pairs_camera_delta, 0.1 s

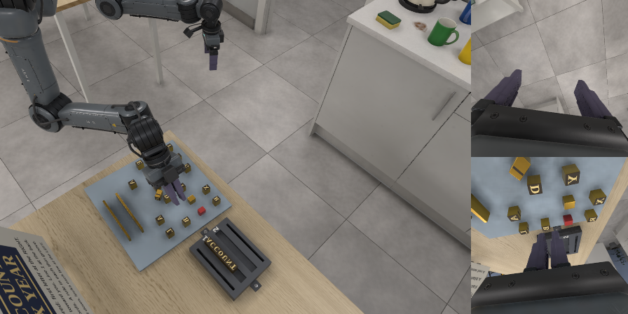R -157 112 944, 29 81 51, 75 -52 41, 11. L -96 -384 1339, -7 59 80, -23 -80 56, 94. Base. Camera 932, 7 -59 -80

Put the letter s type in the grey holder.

R: position x=-2 y=-1 z=+1 rotation rx=+0.2 ry=+0.0 rz=+0.1 | L: position x=+0 y=+0 z=+0 | base forward=+0 left=+0 turn_left=+0.0
